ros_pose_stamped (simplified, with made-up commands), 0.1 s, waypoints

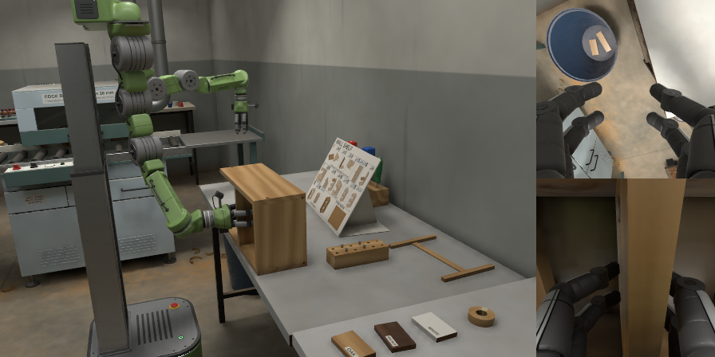R 417 -450 120, 100 -6 3, -6 -100 1, 13, tips 18 -12 146, 18 17 148, -18 17 147, -18 -13 146. L 588 417 243, -3 1 -100, -37 -93 0, 51, tips 19 33 146, 18 -33 146, -18 -33 147, -18 33 147. Base. Camera 47 -1810 640, 28 92 -28, 95 -30 -4
right_pose: {position: {x: 0.4165, y: -0.4503, z: 0.1199}, orientation: {x: 0.698, y: -0.018, z: 0.716, w: 0.026}}
right_gripper: {position: 0.0135}
right_thumb: {thumb_x: 0.0182, thumb_y: -0.0123, thumb_z: 0.1460}
right_index: {index_x: 0.0184, index_y: 0.0172, index_z: 0.1476}
right_middle: {middle_x: -0.0184, middle_y: 0.0168, middle_z: 0.1468}
right_ring: {ring_x: -0.0184, ring_y: -0.0127, ring_z: 0.1461}
left_pose: {position: {x: 0.5883, y: 0.4170, z: 0.2430}, orientation: {x: -0.982, y: 0.189, z: 0.014, w: 0.005}}
left_gripper: {position: 0.0506}
left_thumb: {thumb_x: 0.0185, thumb_y: 0.0332, thumb_z: 0.1464}
left_index: {index_x: 0.0184, index_y: -0.0333, index_z: 0.1461}
left_middle: {middle_x: -0.0184, middle_y: -0.0330, middle_z: 0.1467}
left_ring: {ring_x: -0.0184, ring_y: 0.0331, ring_z: 0.1465}
base: {forward: 0.0000, left: 0.0000, turn_left: 0.000}

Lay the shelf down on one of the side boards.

right_pose: {position: {x: 0.4166, y: -0.4485, z: 0.1170}, orientation: {x: 0.697, y: -0.015, z: 0.716, w: 0.023}}
right_gripper: {position: 0.0199}
right_thumb: {thumb_x: 0.0182, thumb_y: -0.0176, thumb_z: 0.1453}
right_index: {index_x: 0.0184, index_y: 0.0221, index_z: 0.1470}
right_middle: {middle_x: -0.0184, middle_y: 0.0223, middle_z: 0.1467}
right_ring: {ring_x: -0.0184, ring_y: -0.0176, ring_z: 0.1453}
left_pose: {position: {x: 0.5881, y: 0.4173, z: 0.2435}, orientation: {x: -0.981, y: 0.191, z: 0.009, w: 0.009}}
left_index: {index_x: 0.0184, index_y: -0.0333, index_z: 0.1462}
left_middle: {middle_x: -0.0184, middle_y: -0.0335, middle_z: 0.1470}
left_ring: {ring_x: -0.0184, ring_y: 0.0330, ring_z: 0.1466}
base: {forward: -0.0007, left: 0.0002, turn_left: 0.000}
